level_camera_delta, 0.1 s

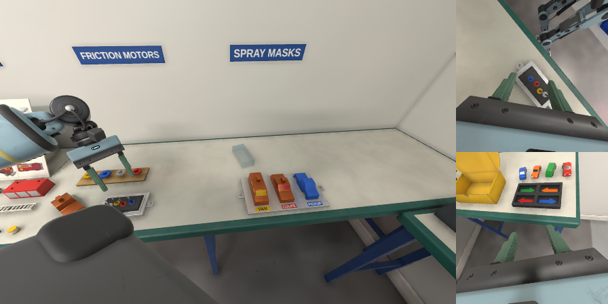R 560 368 -379, 67 67 33, 43 1 -90, 58. L -327 354 292, 35 87 -35, -71 0 -70, 63. Base. Head 30 40. Camera 474, 0 64 77, 100 0 0

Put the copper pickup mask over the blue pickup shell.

R500500500500500500500 L445502499499491499500 B500500500 E499500
